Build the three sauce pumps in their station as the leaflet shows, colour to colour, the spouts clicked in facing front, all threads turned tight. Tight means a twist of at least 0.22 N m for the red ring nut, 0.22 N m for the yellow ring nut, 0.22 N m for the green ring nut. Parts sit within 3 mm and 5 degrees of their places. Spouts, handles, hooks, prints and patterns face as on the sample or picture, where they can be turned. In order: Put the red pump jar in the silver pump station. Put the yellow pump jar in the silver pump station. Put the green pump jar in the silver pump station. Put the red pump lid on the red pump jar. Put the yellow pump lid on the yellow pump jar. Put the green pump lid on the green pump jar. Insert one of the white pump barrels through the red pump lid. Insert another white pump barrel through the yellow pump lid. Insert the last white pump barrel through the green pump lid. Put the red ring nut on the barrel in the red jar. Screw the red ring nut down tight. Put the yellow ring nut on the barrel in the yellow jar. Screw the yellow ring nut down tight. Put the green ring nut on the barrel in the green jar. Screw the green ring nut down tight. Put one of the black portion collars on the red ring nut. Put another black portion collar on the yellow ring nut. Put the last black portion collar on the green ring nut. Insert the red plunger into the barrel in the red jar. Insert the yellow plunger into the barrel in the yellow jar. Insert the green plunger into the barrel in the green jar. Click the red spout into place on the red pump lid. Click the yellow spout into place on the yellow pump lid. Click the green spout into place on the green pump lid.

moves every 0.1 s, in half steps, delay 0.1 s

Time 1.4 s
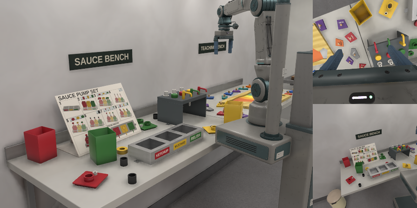C514 R598534696500600500420500440110e623473611

hold
R500494500
R500480500e500482500
R500464500e500464500
R500458500e500454500
R500464500e500458500
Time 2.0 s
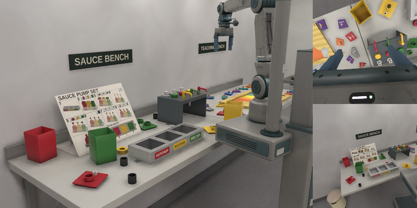C514 R598528696500600500420500440110e623467611

R500476500e500472500
hold
hold
hold
hold
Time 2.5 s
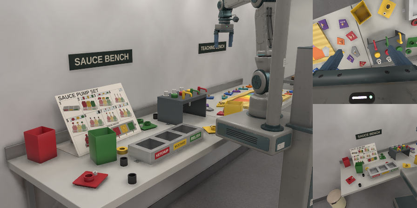C514 R598525696500600500420500440110e623463611

R500500500
B499500503
B498500508
B497500515
B496500522
B495500528
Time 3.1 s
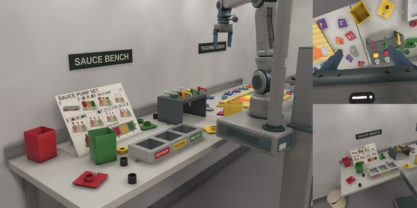C514 R595525694500600500422500437110e622464610

B494500533
B492500538
R498500500 B491500543
B490500549
B489499554
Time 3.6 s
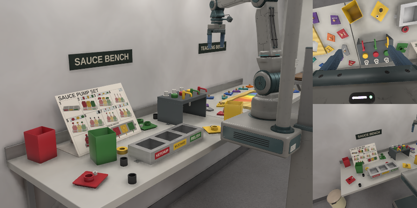C514 R582525684500600500432500427110e621464604

B488499559
R500498498 B487499563
B487499567
B486499571
B485499575
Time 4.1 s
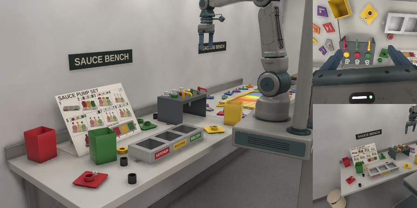C514 R565525663500600500450500413110e621464595

B484499578
B483499581
B483498584
B483498586
B483498588
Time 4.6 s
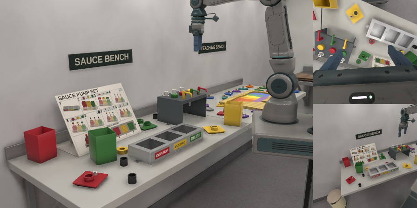C514 R550525633500600500478500403110e624464584

B482498588
R500500500 B482498590
B482498590
B482498590
B481498589
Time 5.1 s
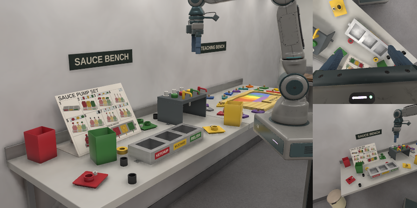C514 R545525599500600500507500400110e629464575

B482498588
B482498587
B483498586
B483498584
B484498581
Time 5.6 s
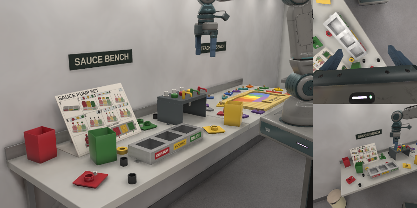C514 R551525563500600500538500407110e639464567

B484498579
B484498576
B485498573
B486498568
B487498564
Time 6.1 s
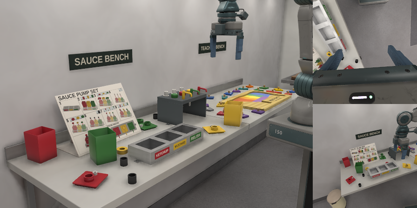C514 R568525533500600500564500423110e651464562

B488498560
R500500502 B489499556
B490499552
B491499547
B492499542
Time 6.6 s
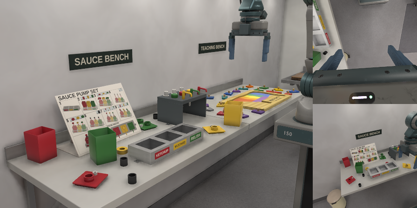C514 R581525517500600500577500436110e657464561

B493499536
B494499531
R500500502 B496499525
B497499519
B498499513
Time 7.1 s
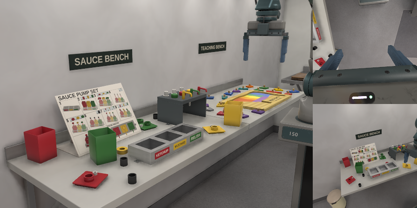C514 R591525509500600500583500445110e662464561

R498500500 B499499508
B502499500
R498500500 B508499492
B517499482
B527498474
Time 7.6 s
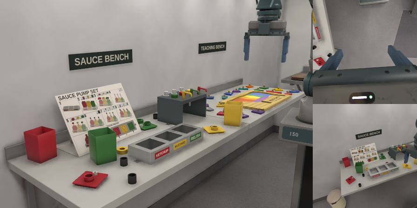C514 R588525509500600500582500443110e661464559

R496502500 B535498468
B542498463
B549498455
B555497446
B561497438
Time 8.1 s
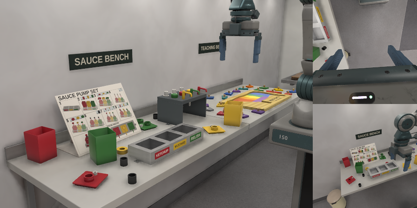C514 R566525509500600500573500432110e647464549

B565496432
B569496428
B571495423
R498500502 B572495422
B573495420
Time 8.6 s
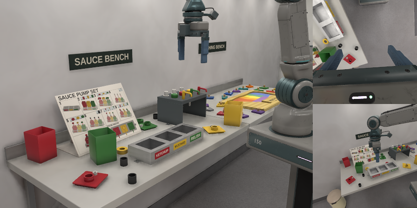C514 R522525518500600500549500413110e610464532

B573495422
B571495423
B568496425
B564496429
B560497434
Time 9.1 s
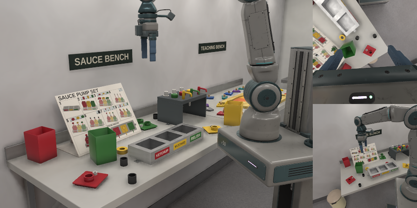C514 R486525539500600500523500403110e574464527

B555497439
B549498448
B541498454
B533499464
B525499473
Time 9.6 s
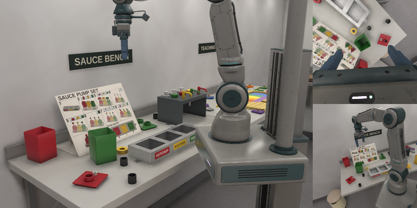C514 R467525557500600500505500400110e553464530

R502498498 B517500484
R500500496 B508500492
hold
hold
hold
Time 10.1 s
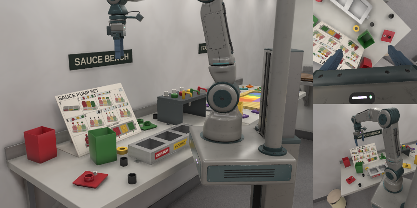C514 R463525561500600500501500400110e546464531

hold
hold
hold
hold
hold
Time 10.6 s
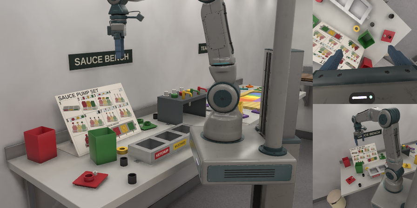C514 R463525562500600500501500400110e546464531

hold
R480504501500504502500
R458512501500508506500
R432536499501512510500
R420558500501516512500
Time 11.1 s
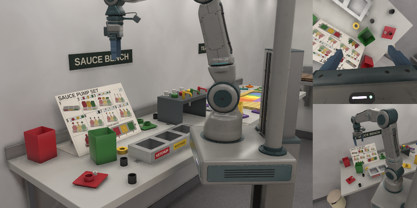C514 R457527562497600500497500400110e543464532

R412570499501516512500
R410574501501516512500
R410576501501518512500
R410576501503518514500
R410574501503518514500
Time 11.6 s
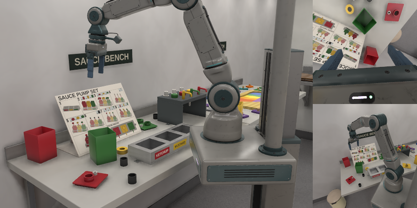C514 R435545562488599502482500402110e527469535

R412574501503516514500
R412574501503516512500
R410574501505518512500
R410574501505518512500
R410574503505518514500
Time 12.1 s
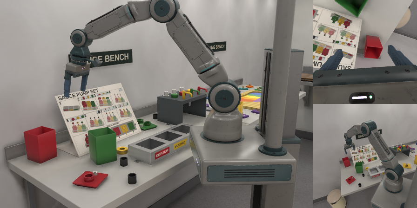C514 R412565562478597508467500406110e508479537

R411574505505518514500
R411574503505516512500
R411576503507516513500
R411574503507516513500
R421570504505514510500
